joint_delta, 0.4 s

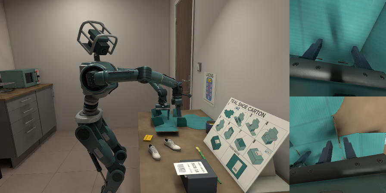R joints 96 18 -117 63 105 -66 47, 592 -131 100, 8 2 -100, -8 -100 -3, 30. L joints 88 8 -120 71 99 -61 -34, 502 33 15, 0 0 -100, -100 8 0, 79. Torso joints 408. Base. Camera 296 -1334 507, 5 97 -22, 100 -6 -3

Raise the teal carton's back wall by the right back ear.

R420420514325501488421500 L487496498486502504490501
